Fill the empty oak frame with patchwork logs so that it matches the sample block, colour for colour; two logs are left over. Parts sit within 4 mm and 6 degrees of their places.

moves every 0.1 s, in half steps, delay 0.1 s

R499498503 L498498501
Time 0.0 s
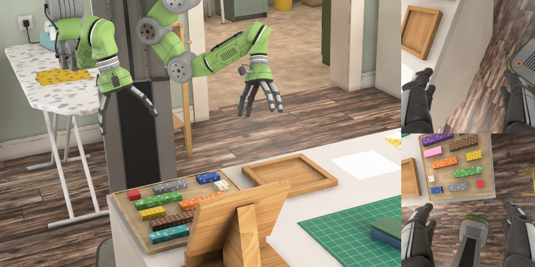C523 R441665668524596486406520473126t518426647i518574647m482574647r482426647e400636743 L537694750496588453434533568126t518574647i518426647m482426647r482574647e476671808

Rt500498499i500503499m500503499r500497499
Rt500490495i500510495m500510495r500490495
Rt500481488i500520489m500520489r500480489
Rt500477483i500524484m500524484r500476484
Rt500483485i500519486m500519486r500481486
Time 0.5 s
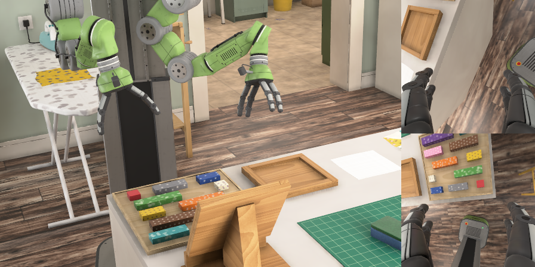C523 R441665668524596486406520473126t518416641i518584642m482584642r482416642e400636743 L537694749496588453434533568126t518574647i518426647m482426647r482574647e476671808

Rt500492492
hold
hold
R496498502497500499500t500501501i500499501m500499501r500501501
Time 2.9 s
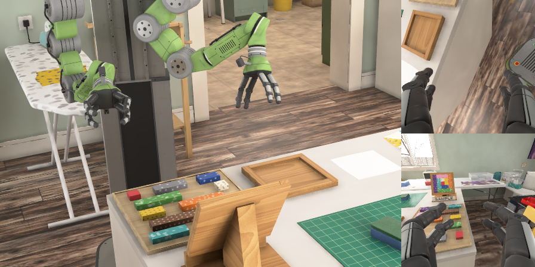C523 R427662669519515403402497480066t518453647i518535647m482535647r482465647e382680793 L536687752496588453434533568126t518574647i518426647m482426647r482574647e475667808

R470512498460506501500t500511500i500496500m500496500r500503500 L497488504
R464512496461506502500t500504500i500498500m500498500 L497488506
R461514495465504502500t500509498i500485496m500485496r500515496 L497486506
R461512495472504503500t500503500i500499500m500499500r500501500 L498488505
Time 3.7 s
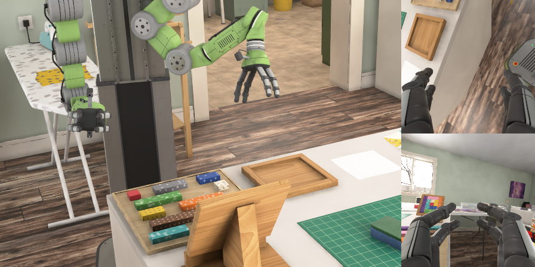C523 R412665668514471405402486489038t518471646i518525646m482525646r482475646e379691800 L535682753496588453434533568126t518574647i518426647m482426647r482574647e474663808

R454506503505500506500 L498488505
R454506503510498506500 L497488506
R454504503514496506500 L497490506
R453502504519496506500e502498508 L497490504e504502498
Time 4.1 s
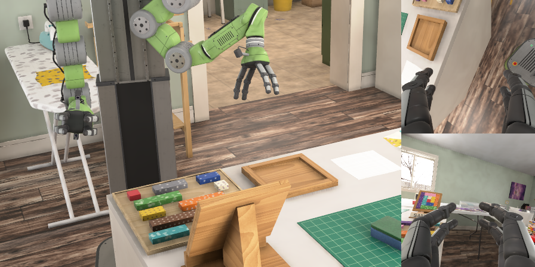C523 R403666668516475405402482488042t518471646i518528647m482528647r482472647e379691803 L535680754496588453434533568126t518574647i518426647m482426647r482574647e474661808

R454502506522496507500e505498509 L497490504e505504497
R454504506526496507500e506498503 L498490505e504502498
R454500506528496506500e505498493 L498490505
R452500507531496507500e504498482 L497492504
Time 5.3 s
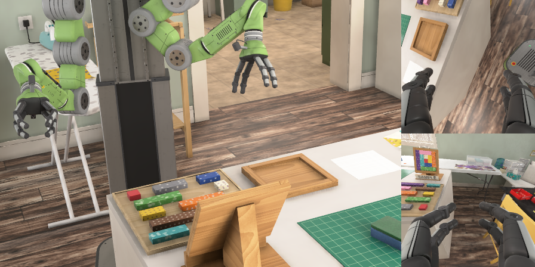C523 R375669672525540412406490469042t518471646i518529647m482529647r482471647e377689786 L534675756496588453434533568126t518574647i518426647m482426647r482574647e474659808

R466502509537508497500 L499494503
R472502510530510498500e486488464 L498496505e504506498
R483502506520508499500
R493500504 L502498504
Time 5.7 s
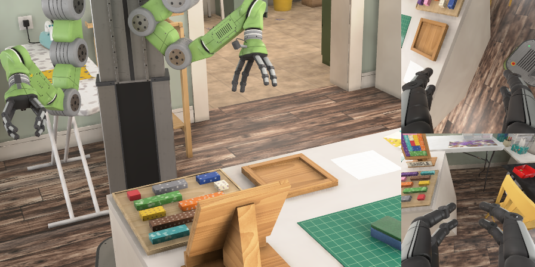C523 R367670674521561423404499473042t518471646i518529647m482529647r482471647e372685774 L533674756496588453434533568126t518574647i518426647m482426647r482574647e474659808

hold
hold
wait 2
R502498504 L499498503
hold
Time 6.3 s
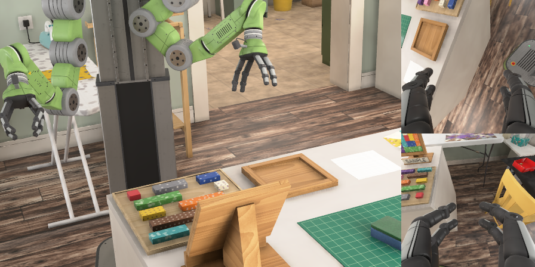C523 R366670674520564426403500474042t518471646i518529647m482529647r482471647e372684773 L533674756496588453434533568126t518574647i518426647m482426647r482574647e475659808

R500498504
hold
hold
hold
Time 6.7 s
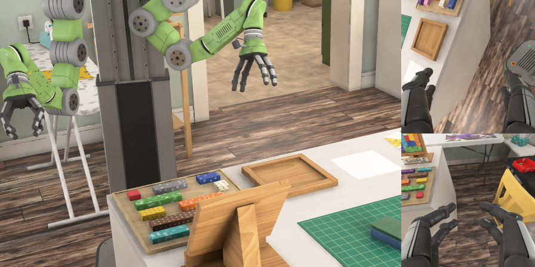C523 R367670674520564425403500474042t518471646i518529647m482529647r482471647e372684773 L533674756496588453434533568126t518574647i518426647m482426647r482574647e475659808

B501502501
B505510503
B511521506
B517532510
B522542513
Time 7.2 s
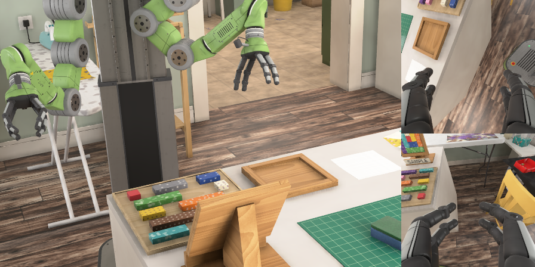C523 R370670673521563425404501473042t518471646i518529647m482529647r482471647e376684771 L537673756497588452434534567126t518574647i518426647m482426647r482574647e479659806

R513498495 B526550516
B529555517
B530557518
B529556517
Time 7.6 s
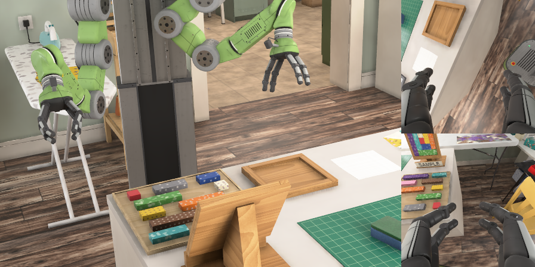C523 R400670661524564427405500469042t518471646i518529647m482529647r482471647e400684760 L563674752498588452431533564126t518574647i518426647m482426647r482574647e501659800

B528553517
B525548515
L496498505 B521540513
B516530509
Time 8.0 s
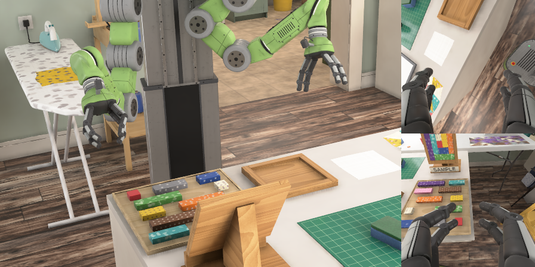C523 R432670651527564428406500465042t518471646i518529647m482529647r482471647e427684749 L590674749500588452428533561126t518574647i518426647m482426647r482574647e526659795

B510519506
hold
hold
hold
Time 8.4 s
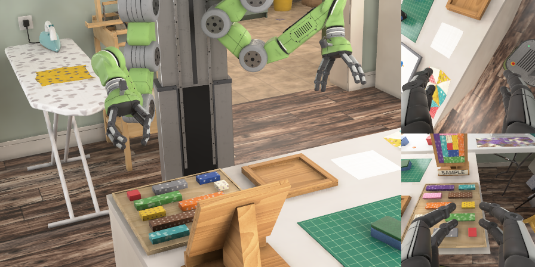C523 R446670647529564428407500463042t518471646i518529647m482529647r482471647e438684746 L601674749501588453426533559126t518574647i518426647m482426647r482574647e535659793

hold
hold
hold
hold
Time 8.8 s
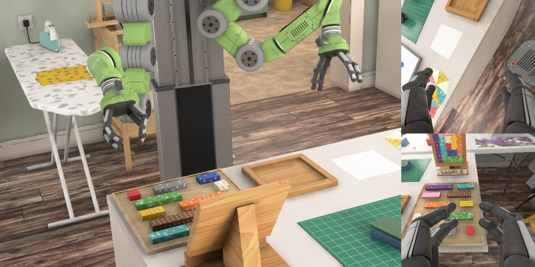C523 R443670647529564428407501463042t518471646i518529647m482529647r482471647e437684746 L599673749502588452427533559126t518574647i518426647m482426647r482574647e535659793

hold
hold
hold
R498504501 L498504501
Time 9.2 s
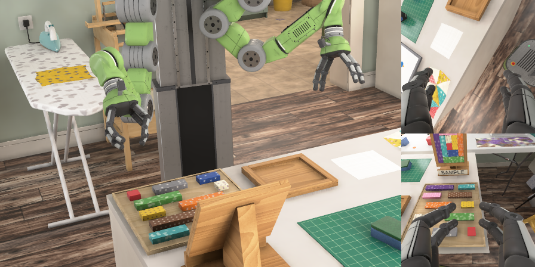C523 R445670647529564428407500463042t518471646i518529647m482529647r482471647e437684746 L600674749501588452427533559126t518574647i518426647m482426647r482574647e535659793

R501518502e500518500 L500520500e500520500
R503534501e500536500 L501534502e500534500
R501542502e499544498 L501542502e500542500
R501536502e498540496 L501536502e502538499
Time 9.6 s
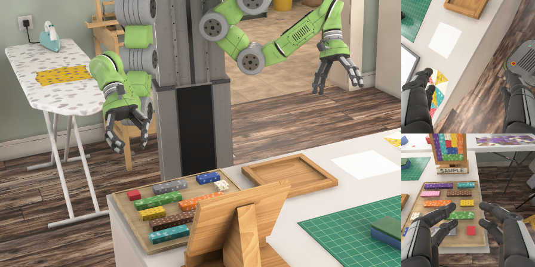C523 R444674647529564429407500463042t518471646i518529647m482529647r482471647e437688746 L600678749501588452427533559126t518574647i518426647m482426647r482574647e535663793

R499522503e499528498 L499524503
hold
hold
R499500503
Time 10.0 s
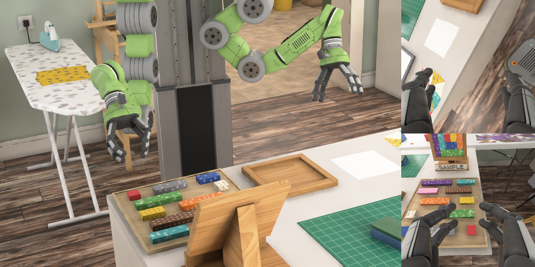C523 R444679647529564428407500463042t518471646i518529647m482529647r482471647e437694745 L600683749501588452427533559126t518574647i518426647m482426647r482574647e535669793

hold
hold
R498516501
R496534500
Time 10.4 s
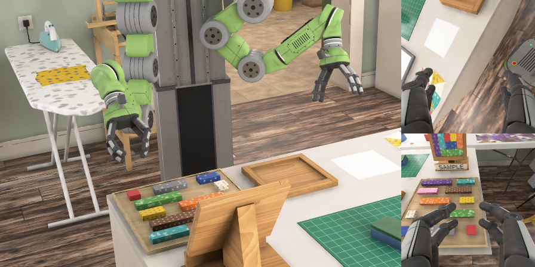C523 R444680647529564428407500463042t518471646i518529647m482529647r482471647e437694746 L600683749501588452427533559126t518574647i518426647m482426647r482574647e535669793

R494550501
R494556501
R495552503
R496540502
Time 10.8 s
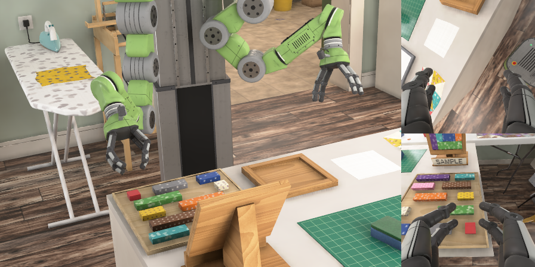C523 R443689647529564429407500463042t518471646i518529647m482529647r482471647e438696751 L600683749501588452427533559126t518574647i518426647m482426647r482574647e535669793

R498524501
R501510502
hold
R499498503
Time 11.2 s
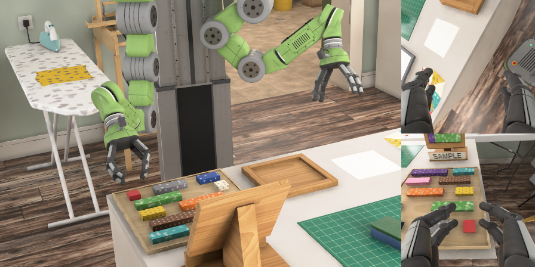C523 R443695647529564429407500463042t518471646i518529647m482529647r482471647e439697755 L600683749501588452427533559126t518574647i518426647m482426647r482574647e535669793

hold
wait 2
R500512500501502502500
R499526498
R500534500
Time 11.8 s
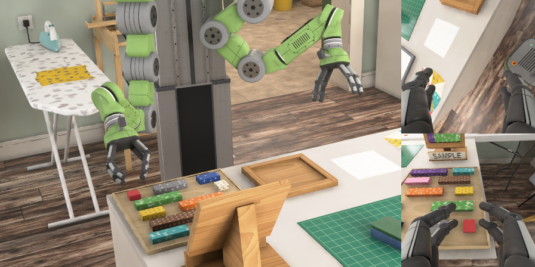C523 R443696646528564429407500463042t518471646i518529647m482529647r482471647e439697755 L600683749501588452427533559126t518574647i518426647m482426647r482574647e535669793

R498536501
R498534501
R498526501
R499516503
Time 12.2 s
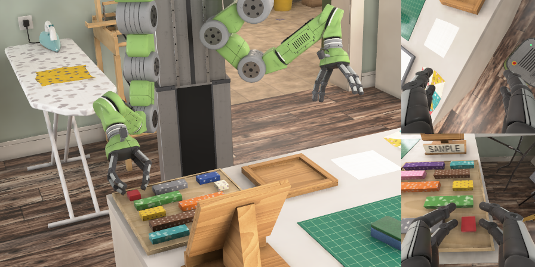C523 R443704646528564429407500463042t518471646i518529647m482529647r482471647e440698758 L600683749501588452427533559126t518574647i518426647m482426647r482574647e535669793

hold
R499500503
hold
R501500502
hold
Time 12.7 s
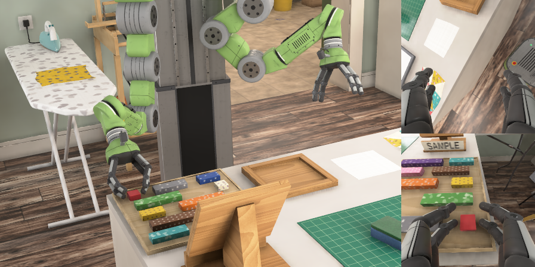C523 R442706646528564429407500464042t518471646i518529647m482529647r482471647e440698759 L600683749501588452427533559126t518574647i518426647m482426647r482574647e535669793

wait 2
Rt500504500i500495500m500495500r500505500
hold
Rt500504500i500495500m500495500r500506500
Ri500499500m500499500r500501500
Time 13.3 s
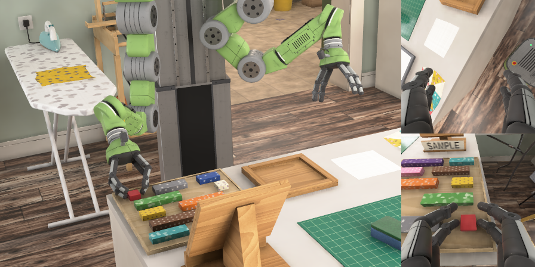C523 R443706646528564429407500464035t518474646i518525647m482525647r482475647e440698759 L600683749501588452427533559126t518574647i518426647m482426647r482574647e535669793

Rt500508498i500488496m500488496r500513496
Rt500518494i500474490m500474490r500526490
Rt500523491i500468485m500466484r500534484
Rt500494503i500510504m500501501r500499501
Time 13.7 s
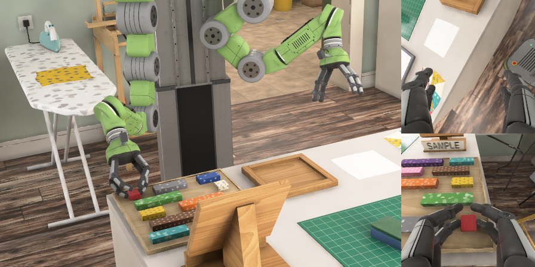C523 R443706646528564429407500464002t518488642i518506640m482521646r482479646e440698759 L600683749501588452427533559126t518574647i518426647m482426647r482574647e535669793

R499492503r500498501
R499480503
R508468503t500496501
R523462506
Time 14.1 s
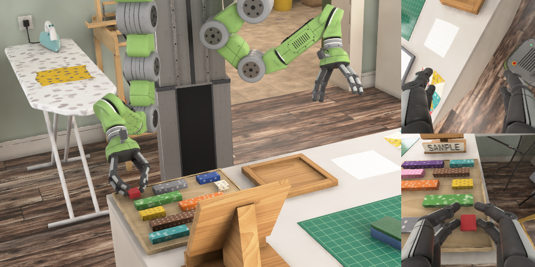C523 R443704646528564428407500464026t518479647i518520646m482523647r482477647e440698759 L600683749501588452427533559126t518574647i518426647m482426647r482574647e535669793

R546464510m500499500
R573468514
R591474518r500501499
R600480520m500498500
